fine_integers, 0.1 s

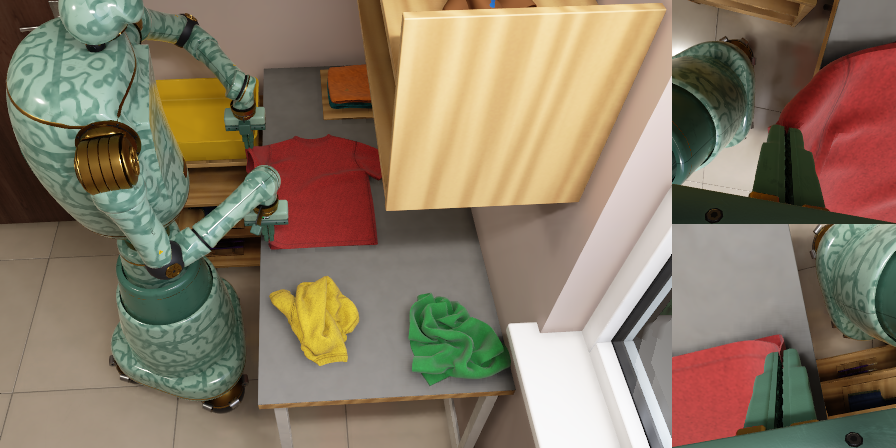R 332 -114 850, -1 0 -100, -99 13 1, 2. L 314 199 892, 0 1 -100, 99 -13 0, 2. Base. Camera 319 -1159 2193, 11 61 -78, 98 -18 0
33172,-11449,85004,20706,-23578,-96,223,31437,19908,89249,-23608,-20635,-75,218,0,0,0

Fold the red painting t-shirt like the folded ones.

34024,-11589,85442,20711,-23574,-89,0,33463,19629,90378,-23600,-20628,-59,390,1,-1,0
